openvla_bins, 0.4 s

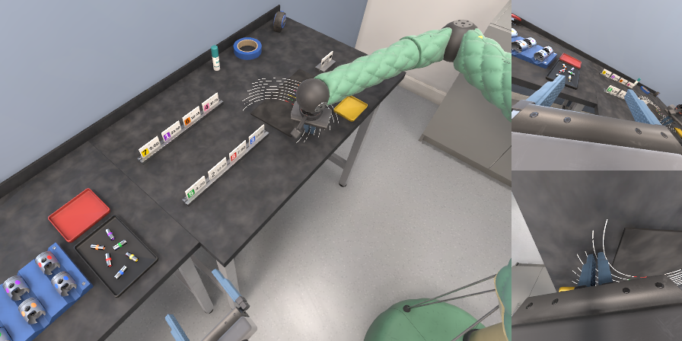R 176 -134 1075, 12 31 94, -94 -28 21, 7. L -116 246 640, -63 -59 50, 72 -68 11, 110. Camera 826, -1 -57 -82

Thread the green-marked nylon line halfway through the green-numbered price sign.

128 130 130 128 128 128 19 128 128 128 128 128 128 255
